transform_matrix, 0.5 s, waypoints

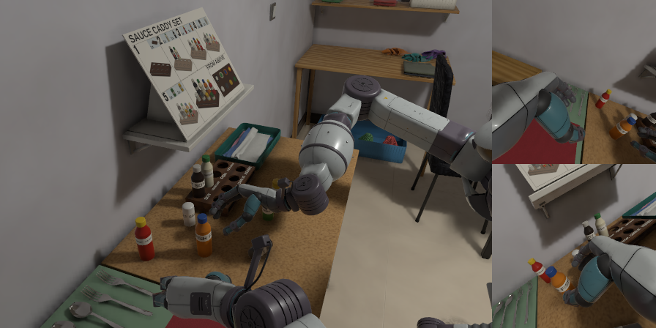R 820 96 98, 57 63 -52, 74 -67 1, 63, tips 22 16 153, 30 99 155, 6 100 155. L 750 375 184, 35 -66 -66, -88 -48 1, 64, tips 22 -15 153, 30 -100 155, 5 -100 154. Base. Camera 487 792 768, 30 -79 -53, -94 -35 0
right matrix: 0.345 0.742 0.574 0.820 0.390 -0.670 0.632 0.096 0.854 0.006 -0.521 0.098; gripper: 0.063; thumb: 0.022 0.016 0.153; index: 0.030 0.099 0.155; middle: 0.006 0.100 0.155
left matrix: 0.324 -0.879 0.349 0.750 -0.579 -0.476 -0.662 0.375 0.749 0.013 -0.663 0.184; gripper: 0.064; thumb: 0.022 -0.015 0.153; index: 0.030 -0.100 0.155; middle: 0.005 -0.100 0.154
base: 0.000 0.000 0.000

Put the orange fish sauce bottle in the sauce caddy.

right matrix: 0.342 0.748 0.569 0.856 0.392 -0.663 0.638 0.136 0.854 0.005 -0.520 0.077
left matrix: 0.323 -0.880 0.349 0.750 -0.580 -0.475 -0.662 0.376 0.748 0.011 -0.664 0.185
